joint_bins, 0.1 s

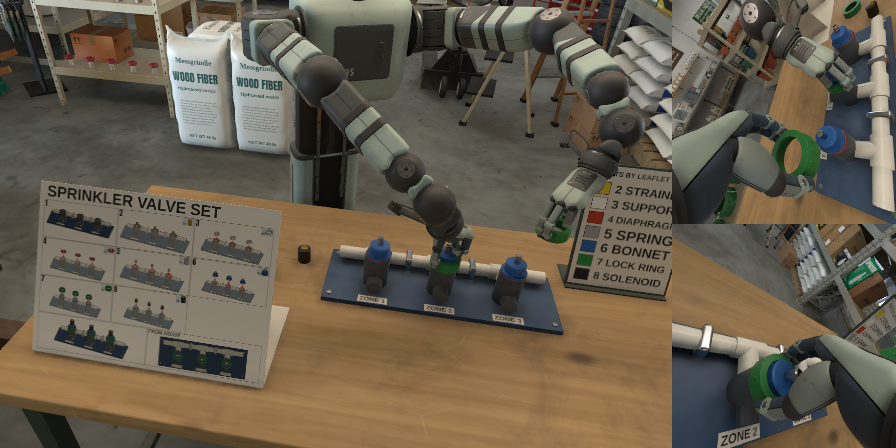R joints 94 -4 36 45 -1 -59 -101, 553 32 97, -1 0 -100, -36 93 0, 51, tips 12 7 105, 20 71 105, 5 71 105, -8 34 52. L joints 106 28 53 55 32 -47 -107, 634 195 199, 1 0 -100, -36 93 -1, 54, tips 13 -6 105, 20 -73 105, 5 -72 105, -8 -35 51. Torso joints 801. Base. Camera 1171 -449 707, -76 30 -58, 33 94 4

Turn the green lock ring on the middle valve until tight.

128 128 128 129 128 128 128 118 128 124 130 128 130 128 128 130 129 128 128 127 128 128 128 128 128 128 128 125 128 128 128 128 128 128 128 128 128 128 128 128 128 128 128 128
